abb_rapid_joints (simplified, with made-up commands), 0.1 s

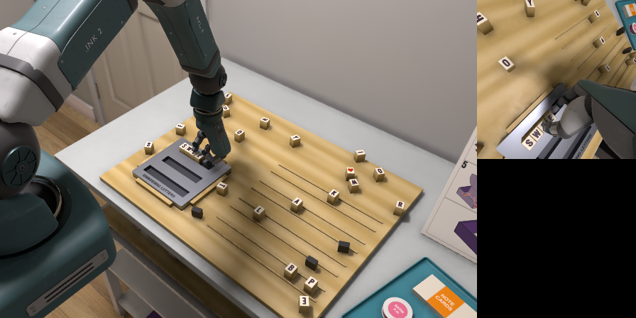R joints -16 63 93 29 101, 530 166 851, -13 58 -81, 2 -81 -59, 15, tips 15 25 125, 16 66 126, 6 44 69. Torso joints 791. Base. Camera -41 -484 1627, 54 50 -68, 67 -74 -1
MoveAbsJ [-16.0,63.0,92.9,29.5,100.5], v10, fine, tool0;
g_MoveTo 15.4;
Set_thumb [15.2,24.5,124.9];
Set_index [15.5,65.7,126.2];
Set_middle [6.1,44.1,68.8];
Set_torso [791.3];
Set_base [0.0,0.0,0.0];

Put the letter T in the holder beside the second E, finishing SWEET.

MoveAbsJ [-16.1,62.1,93.4,29.8,100.5], v40, fine, tool0;
g_MoveTo 19.1;
Set_thumb [15.2,23.5,123.9];
Set_index [15.7,71.0,125.3];
Set_middle [6.1,43.1,72.8];
